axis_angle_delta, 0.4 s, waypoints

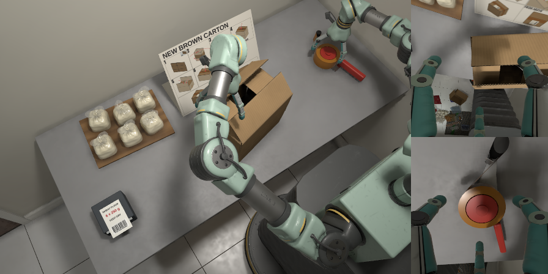R 583 -494 91, 0 0 -100, -65 -76 0, 130, tips 0 -73 147, 63 37 147, -63 37 147. L 544 149 354, 0 1 -100, 60 -80 -1, 142, tips 0 82 147, 71 -41 146, -71 -41 147. Base. Camera 155 504 1252, 32 -24 -92, -59 -81 0

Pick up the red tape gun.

right position: 0.2 -0.2 -6.3; rotation: -0.08 -0.17 0.98 1.5; gripper: 13.0; thumb: 0.0 0.0 0.0; index: 0.0 0.0 0.0; middle: 0.0 0.0 0.0
left position: 0.0 0.0 0.0; rotation: 0.74 -0.67 0.09 0.1; gripper: 14.2; thumb: 0.0 0.0 0.0; index: 0.0 0.0 0.0; middle: 0.0 -0.1 0.0
base: 0.0 0.0 0.0
